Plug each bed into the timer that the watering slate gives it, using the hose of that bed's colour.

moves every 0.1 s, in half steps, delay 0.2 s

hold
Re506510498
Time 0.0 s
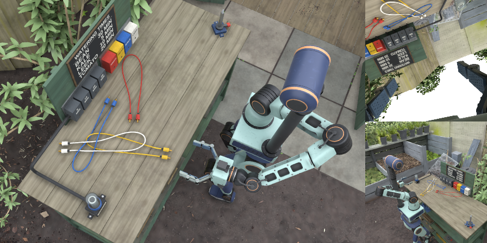C565 R514867376408507538461488409138e651820378

Re515526496
Re522536495
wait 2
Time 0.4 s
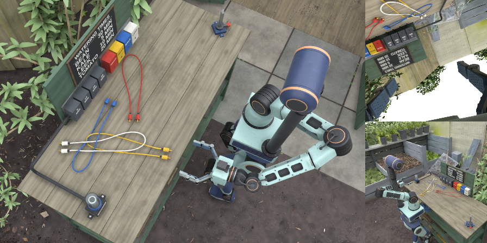C565 R514867376408507538461488409138e652822378

hold
B500501500
B500505499
B500510498
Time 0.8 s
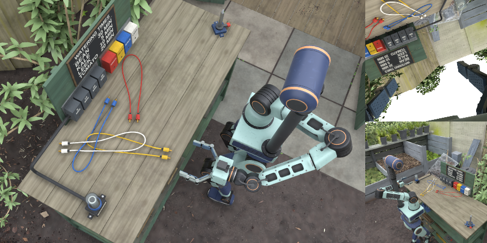C565 R514867376408507538461488409138e654825378

B501516498
B501521497
B501525496
B500529496
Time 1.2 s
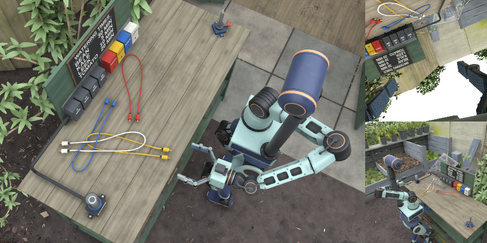C565 R512867372408507539461488409138e652825374

B501532496
B501534495
B501535494
B501535494
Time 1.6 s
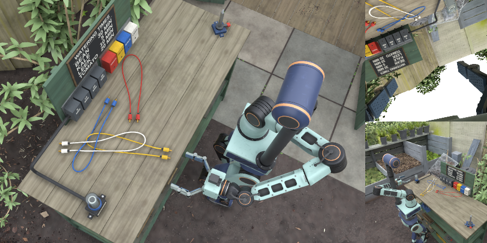C565 R505867361409507540459488409138e645825362

B501535495
B501534495
B501532495
B501528496
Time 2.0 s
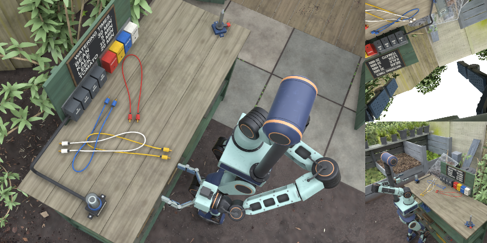C565 R497867349409507542458488410138e637825348

B501524497
B501520497
B500515497
B500509498
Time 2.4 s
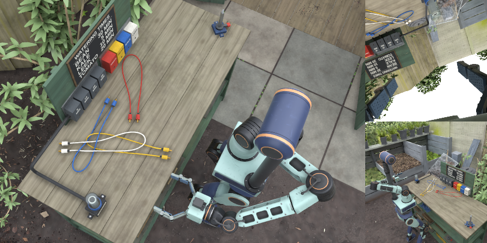C565 R490867340410507543457488411138e630825336

hold
hold
hold
hold
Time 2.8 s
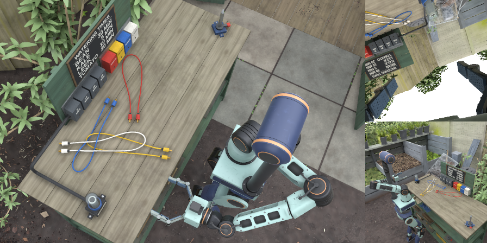C565 R489867337410507543456488411138e628825331

hold
R501480493497500504500
R505456484495500509500
R511428472494498514500
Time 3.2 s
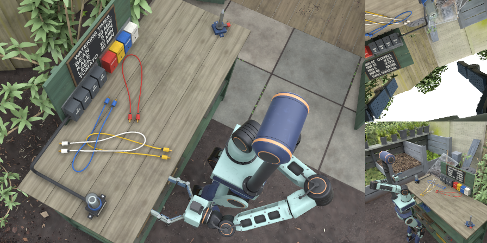C565 R489866337410507543456488411138e628825332

R515404462492498520495
R521380452488496521500
R526368445485494523490
R532362442485492523500
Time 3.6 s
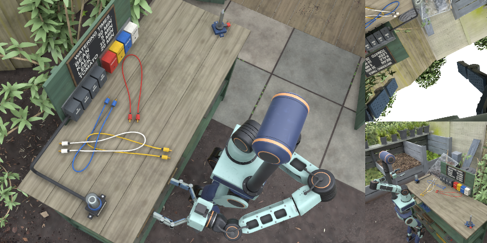C565 R491849330409499542459478411136e631823335

R533364439485492523492
R535362440484490521500
R537364444486488520487
R541364448486488520500
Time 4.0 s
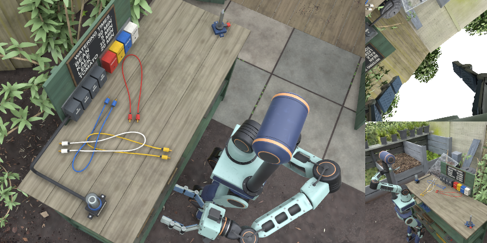C565 R498819317408490537469461413119e634817342

R545362451485486519486
R549364456486486518500
R554360460485484519485
R557364467486484518500
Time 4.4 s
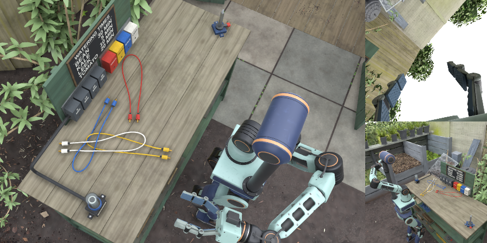C565 R508789306406482530483448417099e634812347

R564364475487486520484
R568366484487486520500
R572370491488486517482
R580370505486488518500
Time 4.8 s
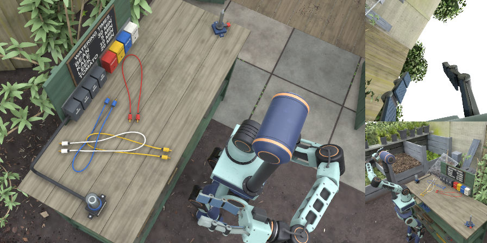C565 R521759300406473522499438422078e634807353

R584380517486490518479
R591384531486490516500
R592394546487492513481
R594402565486494512500
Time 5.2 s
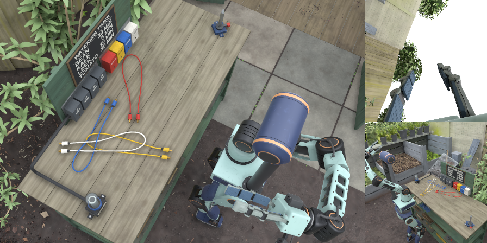C565 R539732302408465517514430430053e634803358

R592416577484496508488
R588430597480498505500
R580444612479500502497
R564462625480500496500
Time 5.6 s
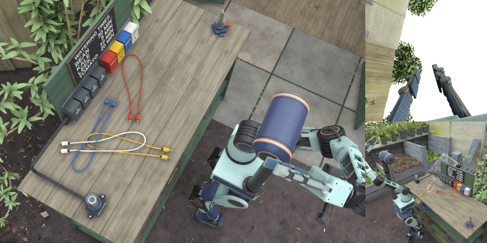C565 R559711317409461517522423439033e635799367

R548474634478502491500
R527488645477504485500
R508502648477506480500
R487514649476508478500
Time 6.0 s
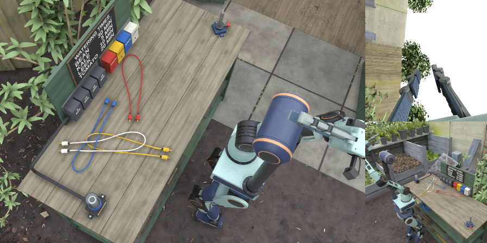C565 R572703346408469522518414453031e638796381

R471522644477508476500e484480559
R455530640477510471500e476476554
R444536635477512471500e470478544
R435544626479512470500e469478537
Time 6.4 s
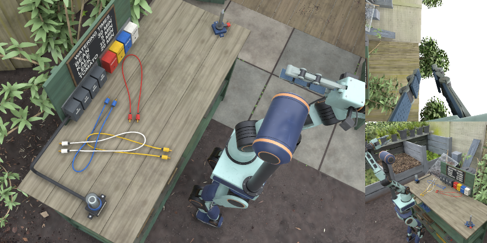C565 R569706378405490529500405468031e636793395

R427550623478514469500e465478533
R424554618478516469500e462476528
R422560612480518468500e459476525
R422564610481518467500
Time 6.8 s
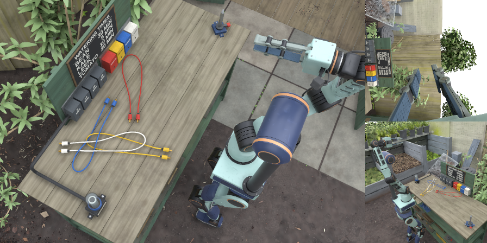C565 R554716406408517537477404485031e629788405

R425570606481520467500
R428576602481522467500
R431582599481524467500
R433588600483524466500
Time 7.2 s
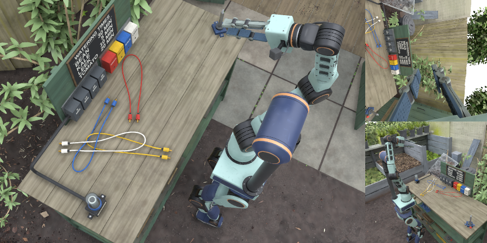C565 R538730430421544543453412504031e620783410

R440592594485524465500
R454586583486524467500
R465576569489522472500
R475558548492518479500
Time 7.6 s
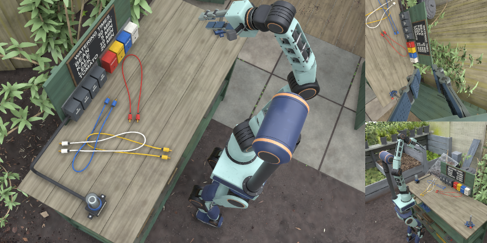C565 R524749451444568548434428524031e608778411

R486540531496512487500e471492501
R494520514496506493500e487498504
hold
hold
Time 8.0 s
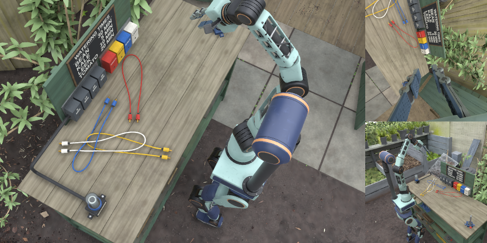C565 R519760461459577549428440535031e599776411

hold
R492516502
R486532503
R477550503499498498500
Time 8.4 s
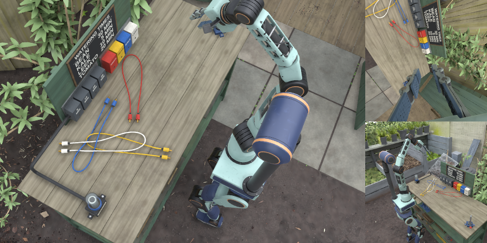C565 R519761461460578549428440536031e599775411

R468568502496498497500
R460584504493496495500
R456596506489492492500
R454600507484490490500e491502518
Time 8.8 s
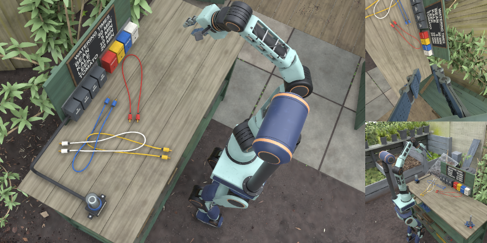C565 R513774462461579547427442536031e603777412

R453602505480488487500e478498518
R452602506478486486500
R453600505478486486500
R454600507476486487500
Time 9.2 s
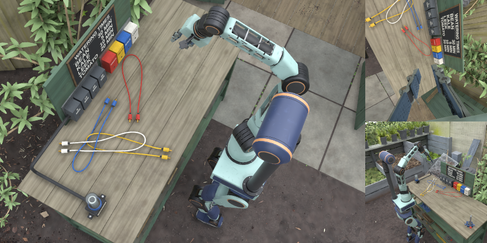C565 R502796463465588533419454537031e601777415

R454598507477484489500e438490497
R465574506483488493500e449492496
R479546503489492496500e457494485
R485536501492494497500e451492468
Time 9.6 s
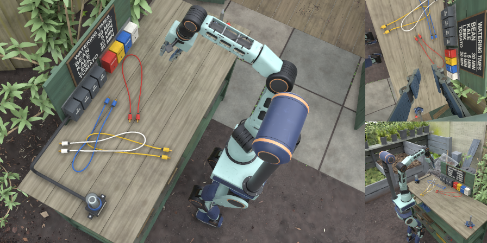C565 R493818464471595514412468535031e589774415

R483534502494494496500e434492448
R485532501493494495500e399496418
R481536503491494495500e374508417
R472552507489494496500e377520454
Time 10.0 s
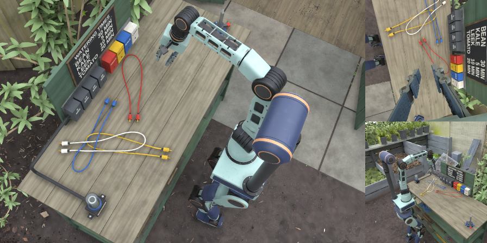C565 R489826465474596506409473532031e577773407

R469562509487492495500e398526492
R470570506483490493500e407530515
R462582505479486493500e401538531
R455596509477484494500e400550545
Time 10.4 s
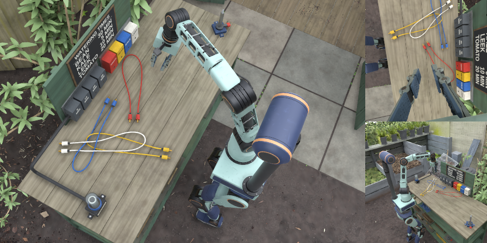C565 R484838466478597496407480529031e552776396

R454602511477486494500e407558555
R457602508475486494500e416562561
R457602508475486494500e424568567
R457602508476486496500e431576572
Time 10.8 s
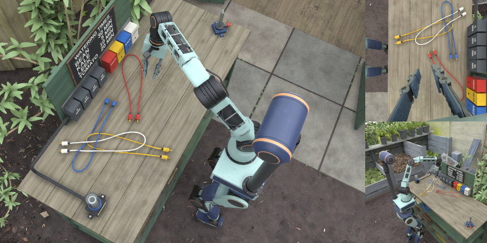C565 R474859468485596476403490521031e530787406

R456600506474486497500e441584574
R458598505474486497500e454586578
R458602505475486499500e468588585
R458602505478488500500
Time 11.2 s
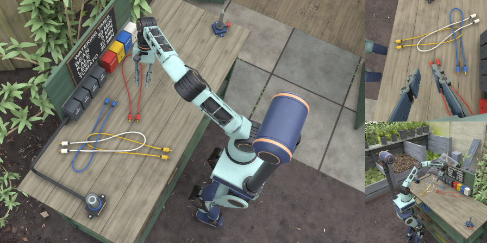C565 R464881469493589456401497511031e514804422

R457602503479492499500
R460602500484494499500
R463604498489496501500
R464602495495498503500
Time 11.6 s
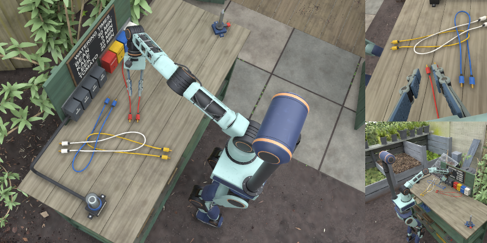C565 R455904470499580440400501502031e507827440

R471590490
R480572487
R488548488
R493530490500500500500
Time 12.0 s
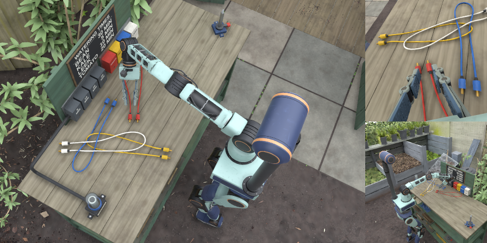C565 R449925468500577437400500500031e505848448

R497514495
hold
hold
hold
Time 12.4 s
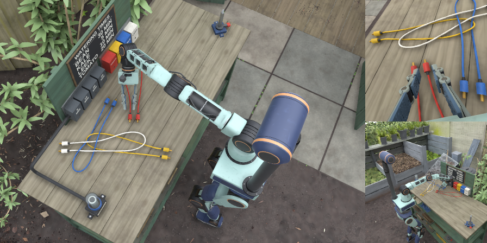C565 R448931466500577437400500500031e504852448

R501506493e491498487
R500516487
R499526480
R499532480
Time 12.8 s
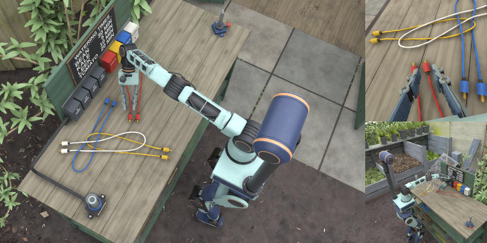C565 R448931465500578437400500500031e503852446

R500534482502500499500
R500534487
R499528489
R501520493
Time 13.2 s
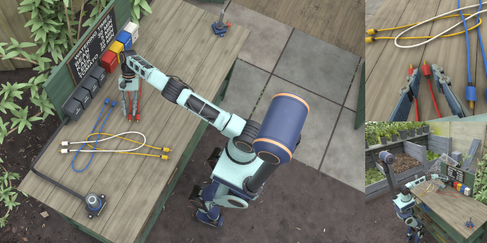C565 R448938461500578437400500500031e501852443

R500510496
hold
hold
R501500502500500500469
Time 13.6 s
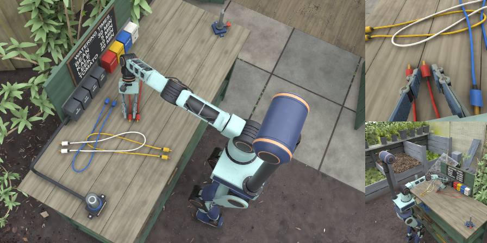C565 R448942460500578437400500500031e501854442

hold
R500500500
hold
hold
hold
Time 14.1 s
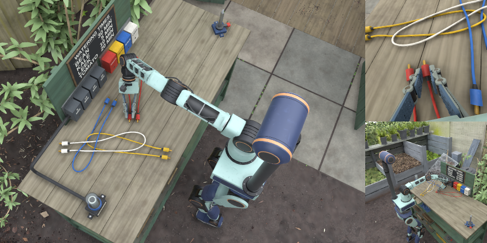C565 R448942460500578437400500500019e501854442

hold
hold
hold
hold
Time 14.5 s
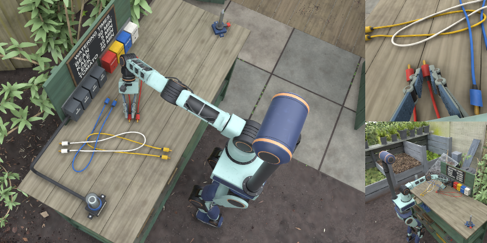C565 R448942460500578437400500500018e501854442

R500484504
R500464509500502500500
R502448521500514500500
R502442532500528500500
R503450538500544500500e513434494
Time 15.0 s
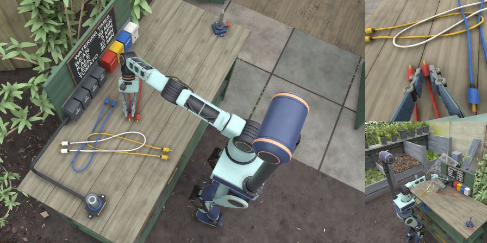C565 R448938461500578437400500501018e501851443

R502460539500558500500
R499468538500564500500
R500474540502564499500
R499478543502562499500e514440478
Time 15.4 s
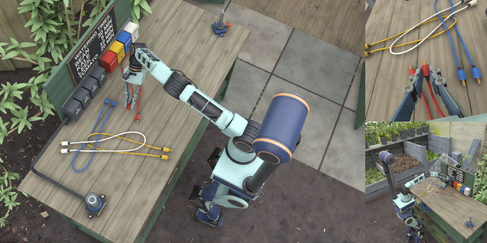C565 R448928469480578441405500533018e504837442

R499480547500564500500e513448476
R499486547500564500500e513452476
R499490547502564499500e511456472
R499492547502562499500e507462470
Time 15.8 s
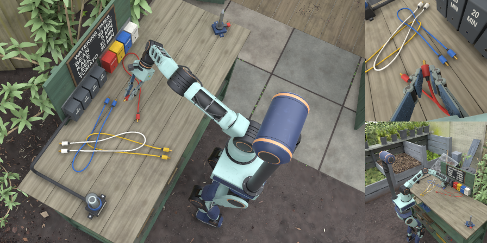C565 R448922478454578457432500573018e508823438

R498496550502564499500e505468469
R496500551500564500500e501474466
R495502549500564500500e496482464
R495506549502564499500e493488463
